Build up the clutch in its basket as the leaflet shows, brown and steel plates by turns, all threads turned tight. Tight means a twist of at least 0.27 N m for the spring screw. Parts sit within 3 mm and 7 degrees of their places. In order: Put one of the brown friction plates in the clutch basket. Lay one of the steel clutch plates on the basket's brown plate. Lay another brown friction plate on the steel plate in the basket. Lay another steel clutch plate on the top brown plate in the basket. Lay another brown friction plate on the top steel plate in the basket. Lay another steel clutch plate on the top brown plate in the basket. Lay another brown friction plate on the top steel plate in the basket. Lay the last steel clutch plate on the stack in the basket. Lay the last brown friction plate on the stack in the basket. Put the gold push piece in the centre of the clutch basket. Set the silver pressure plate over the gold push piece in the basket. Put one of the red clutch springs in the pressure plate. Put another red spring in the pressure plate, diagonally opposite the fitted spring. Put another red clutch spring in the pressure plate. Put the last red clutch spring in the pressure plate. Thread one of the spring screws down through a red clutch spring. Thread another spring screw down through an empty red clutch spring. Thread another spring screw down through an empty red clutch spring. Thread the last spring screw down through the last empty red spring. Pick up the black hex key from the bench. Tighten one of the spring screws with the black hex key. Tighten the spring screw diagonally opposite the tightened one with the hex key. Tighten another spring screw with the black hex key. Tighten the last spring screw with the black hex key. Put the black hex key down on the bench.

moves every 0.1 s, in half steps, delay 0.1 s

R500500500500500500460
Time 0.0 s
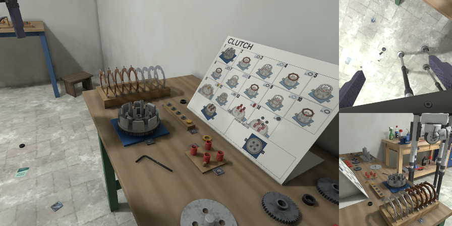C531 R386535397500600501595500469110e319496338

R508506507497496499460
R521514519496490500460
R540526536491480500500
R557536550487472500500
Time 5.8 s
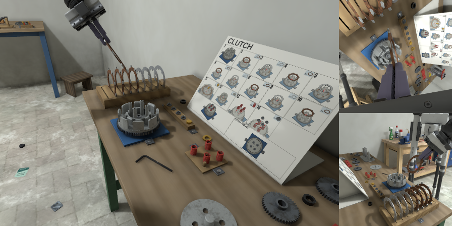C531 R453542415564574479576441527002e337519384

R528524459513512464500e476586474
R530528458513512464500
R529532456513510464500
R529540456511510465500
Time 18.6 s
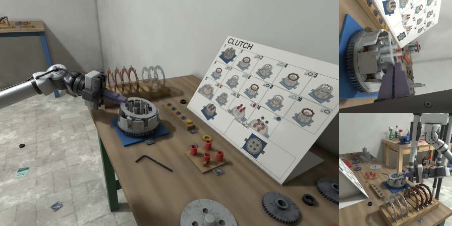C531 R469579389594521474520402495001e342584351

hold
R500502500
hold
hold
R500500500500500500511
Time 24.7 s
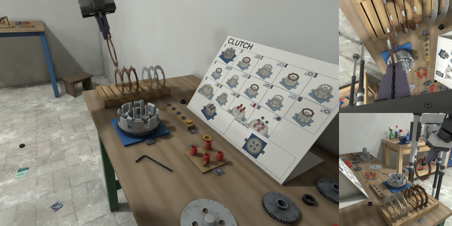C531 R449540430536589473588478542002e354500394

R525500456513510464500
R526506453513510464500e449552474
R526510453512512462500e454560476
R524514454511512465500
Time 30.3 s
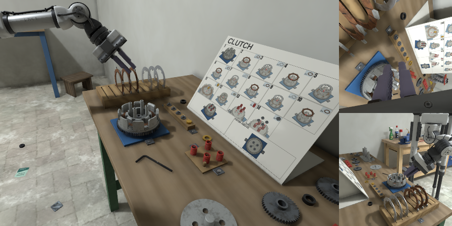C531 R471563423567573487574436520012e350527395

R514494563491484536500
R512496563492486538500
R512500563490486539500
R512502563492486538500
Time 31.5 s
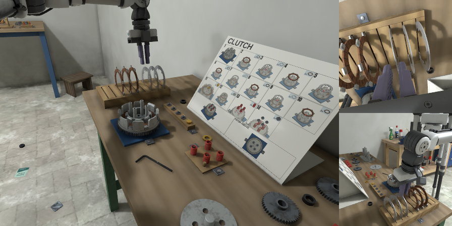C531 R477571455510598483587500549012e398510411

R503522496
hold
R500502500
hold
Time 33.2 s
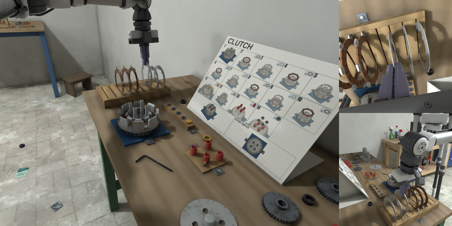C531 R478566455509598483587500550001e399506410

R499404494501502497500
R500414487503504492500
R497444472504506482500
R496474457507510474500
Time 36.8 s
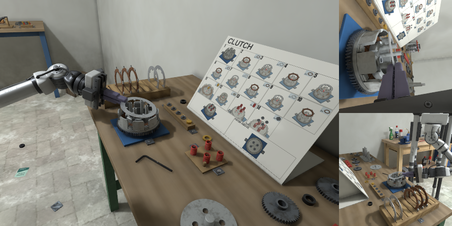C531 R469579389594521473520402495001e342584352

R500510500
R500506500
hold
hold
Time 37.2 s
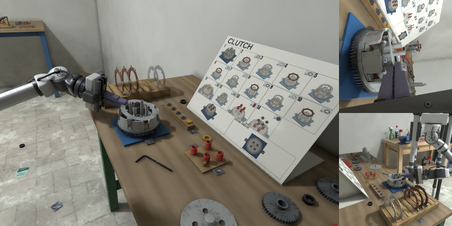C531 R469580389594521473520402495001e342584351

hold
R500500500500500500511
hold
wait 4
R496498502
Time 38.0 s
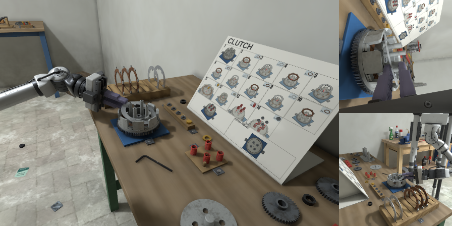C531 R469580389594521473520402495012e342584351

R490498503
R483494506
R476490510499500503500
R472482521496496511500
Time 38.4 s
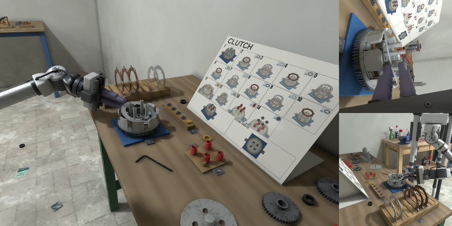C531 R466579390594521473521402495012e341583350

R477472534492494520500e472442543
R482464545490492530500e472420568
R487460554489490535500e476404582
R488462556487488536500e485398581
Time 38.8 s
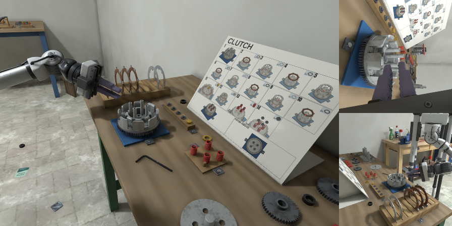C531 R462573398590536476538408502012e336569362

R489468557485488537500
R486474556485488537500
R486478556486488539500
R485480555488488538500
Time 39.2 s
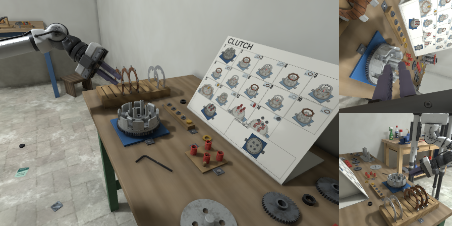C531 R460567409580556478560421515012e335548376

R485482555488488538500
R485486555487488536500
R485488555485488537500e532412546
R484492553485488537500e541416546
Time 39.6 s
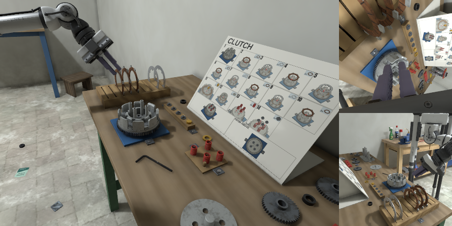C531 R457564420565573478576441527012e341531387

R484492553486490539500e546422542
R484494553488490538500e555432542
R484498553488488538500e557440538
R482502554486488539500e561450536
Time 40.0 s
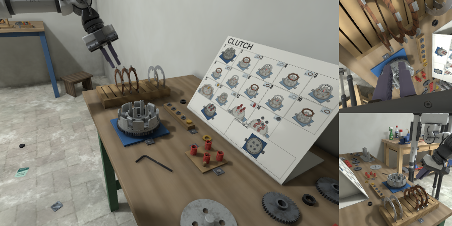C531 R454563431546585474586466538012e351517395

R482506554486488539500e568458537
R483514551487490536500e569466535
R485522546488490533500e567476531
R489530532491492527500
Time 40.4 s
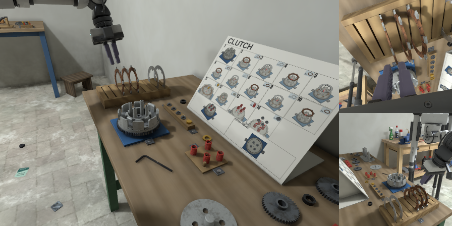C531 R450566441525591468588492547012e364510402

R498536514496494518500
R502538499497498508500
R505532493
R504522494500500500500
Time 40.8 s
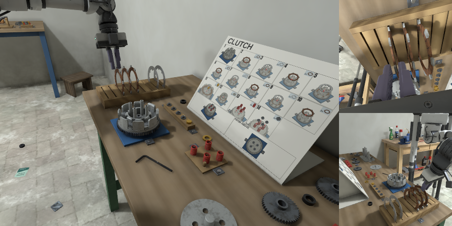C531 R450573442519592466587500549012e369512405

hold
hold
hold
R502500499500500500488
R502500499503500501500
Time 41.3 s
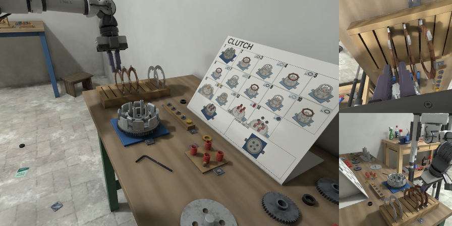C531 R451574442519592466587500549012e369512405

hold
hold
hold
hold
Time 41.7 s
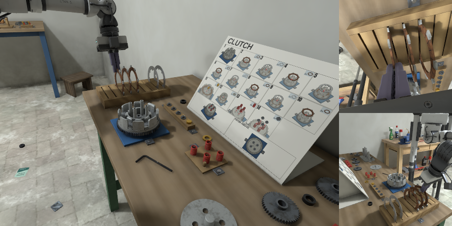C531 R451574442518593467587500549002e368512404

R500490500
R500478500
R500462500e504478498
R500448500e502470495
R500428500e504462494
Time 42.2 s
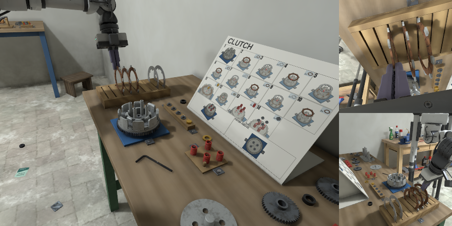C531 R451569442518593467587500549002e369508404

R501412497e505458493
R500404496501502497500e504456491
R504404491501502493500e498460487
R510422479505506484500e478474482
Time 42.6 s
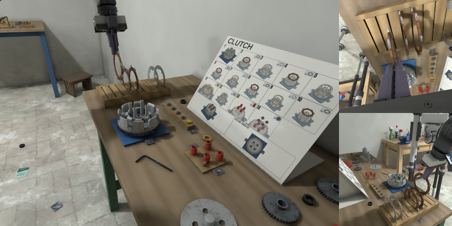C531 R451552441519593468587499549002e369500402

R514444466508508476500
R516468456511510468500
R519484453511510465500
R520496452513510464500
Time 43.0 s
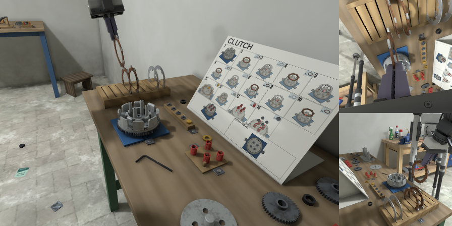C531 R454541435534590472588481543002e359501397

R520502452513510464500
R519506450511510465500e444552474
R519510450511512465500e449558474
R519516450513512464500e452562472
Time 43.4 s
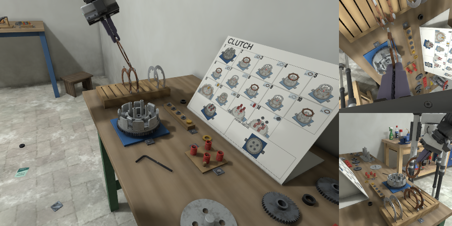C531 R458542425553582477583456534002e348511392

R518520451513510464500
R518522451513510464500
R518524451511512465500
R518530451511512465500
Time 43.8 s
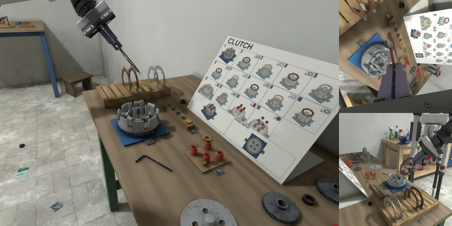C531 R461545414570568479571434523002e340527386

R518534451511510465500
R517538449513510464500
R517542449513510464500e488608450
R517548449513512464500e493610443
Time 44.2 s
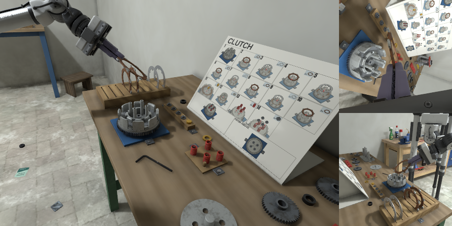C531 R465552404583551479554417512002e336548378

R515554450511512465500e503614436
R514564448511510465500
R514570448512510467500
R511562456511508472500
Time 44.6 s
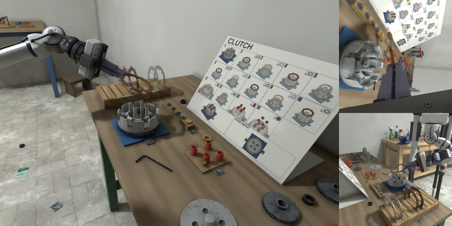C531 R468564394592531476532405501002e338572362

R509548469508508480500
R504528482504504491500
R501512493503502496500
hold
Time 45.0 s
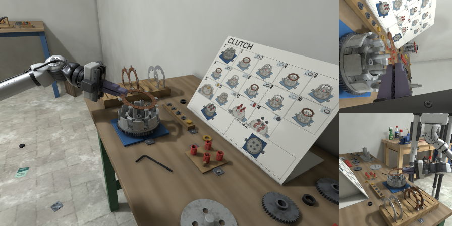C531 R470572388594521474520402495002e341582354

hold
hold
R500508500
R500518500
R500526500
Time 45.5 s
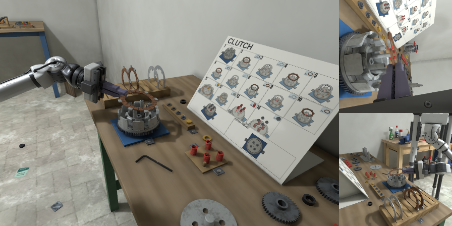C531 R470573388594521473520402495002e341582353

R500530500
R500526500
R502522499e498502496
R500516500
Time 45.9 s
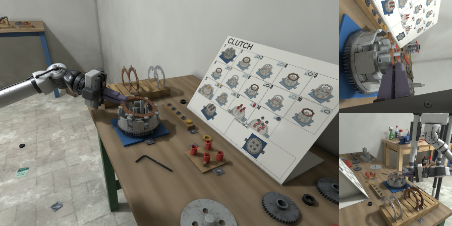C531 R470578388594520473520402495002e342584351

R500512500
hold
R500502500
hold
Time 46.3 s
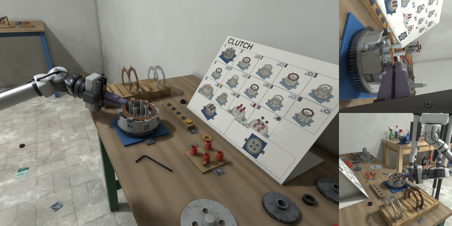C531 R470580388594521474520402495002e342584351

hold
R500500500500500500510
hold
hold
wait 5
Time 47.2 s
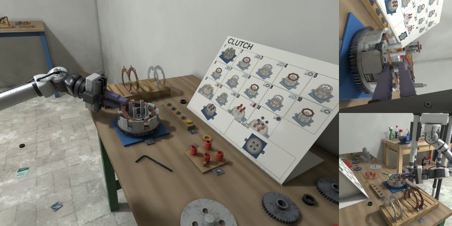C531 R470580388594521474520402495012e342584351

R496500502
R490498503
R482496505
R476494505
R476490510499500503500
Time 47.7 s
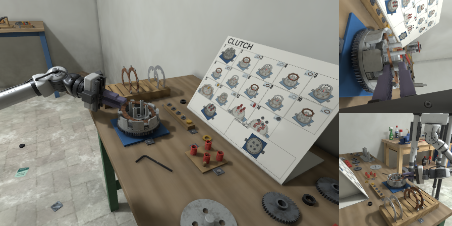C531 R467580389594521474520402495012e340584349

R480486517498498505500
R491478531496494515500
R505466549495490525500
R517458561493488530500
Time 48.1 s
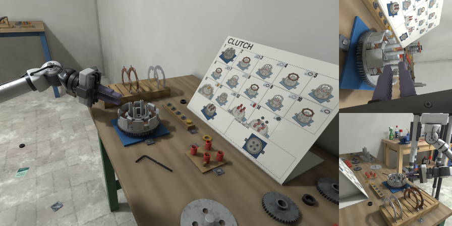C531 R464576394593527476527404497012e338576356

R522458565490486534500e500396610
R522464565491486536500e507388606
R522470565491486536500e516386597
R522474565491486536500e529392588
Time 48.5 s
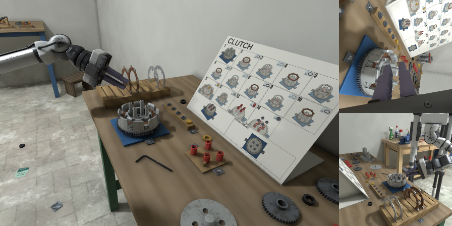C531 R468569406586547481549413506012e339555378

R520476566491484536500e538392579
R520480566493484535500e544398570
R520482566493486535500e552404563
R519484564491486536500e560412557
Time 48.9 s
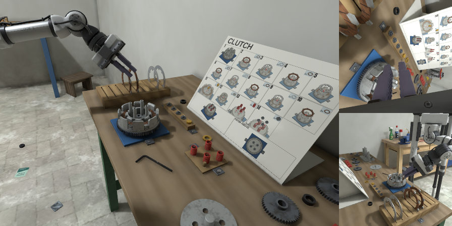C531 R472564420574566486568428516012e348534393

R517486565491486536500e567416553
R517490565491486536500e575420547
R516494563491486536500e579430541
R518492563491486536500e582436535
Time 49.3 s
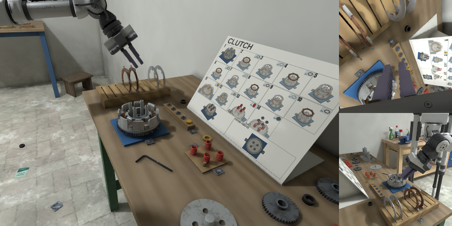C531 R476562433556582487581448527012e363519402

R518494563493486535500e590442531
R518498563493486535500
R516504563491486536500
R516506563491486536500
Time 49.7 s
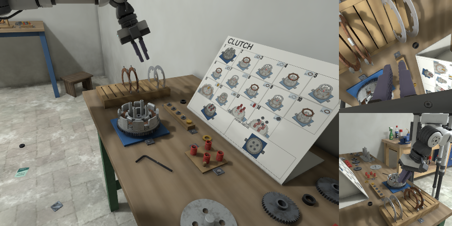C531 R480561445536592487588471538012e382509409

R516512563491486536500
R515522555494486532500
R514534545496490527500
R509544527497494517500
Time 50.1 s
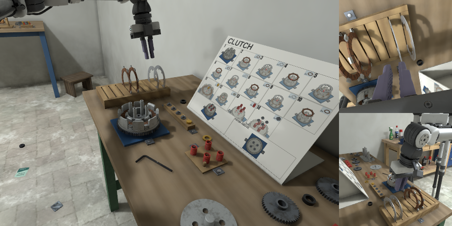C531 R483564457515598484588495548012e404509411

R507548510498496510500e534516501
R502544499
R503532496
R501522497
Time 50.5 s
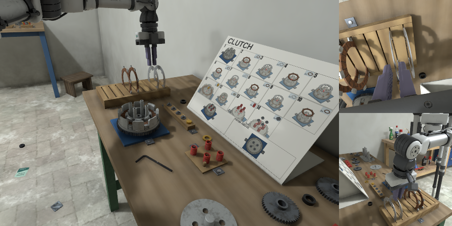C531 R484573459509598483587501550012e408512411

hold
hold
hold
R501498497502502499488
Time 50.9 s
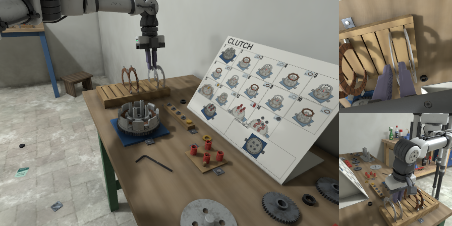C531 R484575459509598483587501550012e408513412

hold
hold
hold
hold
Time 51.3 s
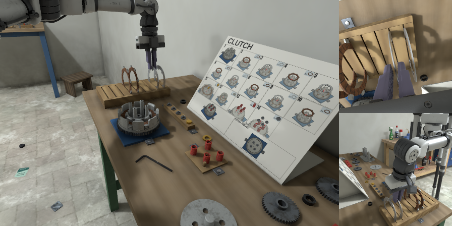C531 R484575458509598484587500549001e407513412

hold
R500490500
R502478499
R502460499
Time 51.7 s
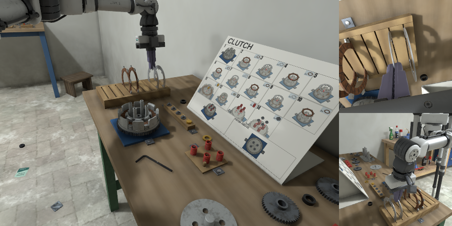C531 R484573458509598484587500549001e407512411

R500446500
R500426500e505462493
R499410498e506454490
R499404494501502497500e498452487
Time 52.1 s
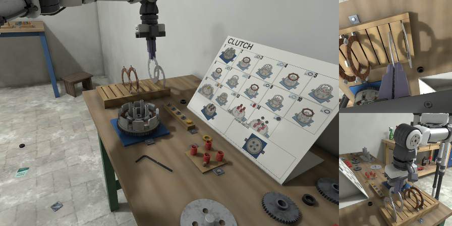C531 R484559458509598484587500549001e408505410

R498414487501502493500e483460488
R495446471503506483500
R493480454506510472500
R486506442508514467500
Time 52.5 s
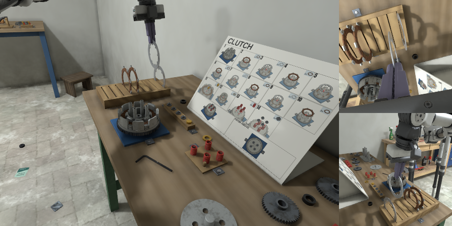C531 R484547453519597486589489545001e399500409

R486516437509514464500
R488520437508514462500e385532484
R489522434508514462500
R487522435508514462500
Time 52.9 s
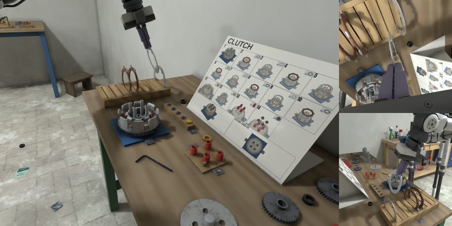C531 R481550441541590489587465535001e376505406

R487524435508514462500
R488524437508514462500
R487524435507516465500e423578467
R486524433509516464500
